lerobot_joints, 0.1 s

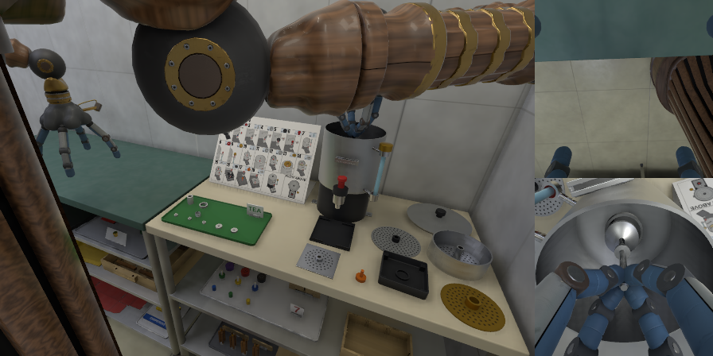R joints 59 94 -85 103 91 -90 14, 700 -346 301, 9 0 -100, 86 50 8, 4, tips 0 -11 179, 11 0 179, 0 12 179, -12 0 178. L joints 102 108 -107 142 -93 65 -9, 354 474 189, 1 0 -100, 68 -74 0, 195, tips 0 110 179, 110 0 179, 0 -110 179, -110 0 179. Torso joints 364. Base. Camera -147 -403 548, 82 34 -46, 39 -92 2
{"right_j1.pos": 59.0, "right_j2.pos": 94.0, "right_j3.pos": -85.5, "right_j4.pos": 102.5, "right_j5.pos": 91.2, "right_j6.pos": -89.8, "right_j7.pos": 13.7, "right_grip.pos": 2, "right_thumb_x.pos": 0.0, "right_thumb_y.pos": -11.4, "right_thumb_z.pos": 178.6, "right_index_x.pos": 11.3, "right_index_y.pos": 0.1, "right_index_z.pos": 179.0, "right_middle_x.pos": -0.3, "right_middle_y.pos": 11.8, "right_middle_z.pos": 179.2, "right_ring_x.pos": -12.0, "right_ring_y.pos": 0.2, "right_ring_z.pos": 178.2, "left_j1.pos": 102.4, "left_j2.pos": 107.7, "left_j3.pos": -107.4, "left_j4.pos": 142.3, "left_j5.pos": -93.1, "left_j6.pos": 65.2, "left_j7.pos": -9.5, "left_grip.pos": 100, "left_thumb_x.pos": 0.0, "left_thumb_y.pos": 109.8, "left_thumb_z.pos": 178.8, "left_index_x.pos": 109.8, "left_index_y.pos": 0.0, "left_index_z.pos": 178.8, "left_middle_x.pos": 0.0, "left_middle_y.pos": -109.8, "left_middle_z.pos": 178.8, "left_ring_x.pos": -109.8, "left_ring_y.pos": 0.0, "left_ring_z.pos": 178.8, "t1.pos": 363.7, "forward.pos": 0.0, "left.pos": 0.0, "turn_left.pos": 0.0}

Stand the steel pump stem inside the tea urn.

{"right_j1.pos": 59.3, "right_j2.pos": 93.4, "right_j3.pos": -85.2, "right_j4.pos": 102.4, "right_j5.pos": 91.5, "right_j6.pos": -89.5, "right_j7.pos": 13.3, "right_grip.pos": 0, "right_thumb_x.pos": 0.0, "right_thumb_y.pos": 6.3, "right_thumb_z.pos": 167.8, "right_index_x.pos": -15.4, "right_index_y.pos": -0.8, "right_index_z.pos": 161.1, "right_middle_x.pos": 1.5, "right_middle_y.pos": -15.2, "right_middle_z.pos": 161.2, "right_ring_x.pos": 12.8, "right_ring_y.pos": 0.2, "right_ring_z.pos": 161.4, "left_j1.pos": 102.4, "left_j2.pos": 107.7, "left_j3.pos": -107.4, "left_j4.pos": 142.3, "left_j5.pos": -93.1, "left_j6.pos": 65.2, "left_j7.pos": -9.5, "left_grip.pos": 100, "left_thumb_x.pos": 0.0, "left_thumb_y.pos": 109.8, "left_thumb_z.pos": 178.8, "left_index_x.pos": 109.8, "left_index_y.pos": 0.0, "left_index_z.pos": 178.8, "left_middle_x.pos": 0.0, "left_middle_y.pos": -109.9, "left_middle_z.pos": 178.8, "left_ring_x.pos": -109.8, "left_ring_y.pos": 0.0, "left_ring_z.pos": 178.8, "t1.pos": 363.7, "forward.pos": -0.1, "left.pos": -0.1, "turn_left.pos": 0.0}
